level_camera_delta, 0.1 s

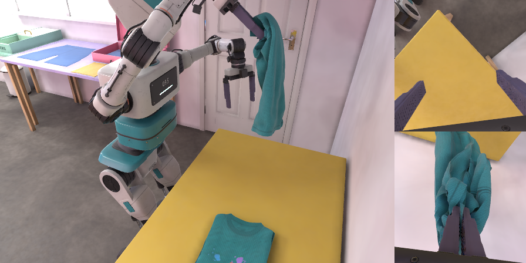R 193 220 894, 73 65 -21, 28 0 96, 5. L 199 613 1209, 11 98 -18, 87 0 49, 128. Base. Camera 811, -1 54 84, 100 1 0

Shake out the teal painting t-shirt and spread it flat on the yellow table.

R501495500499499498498 B500500500
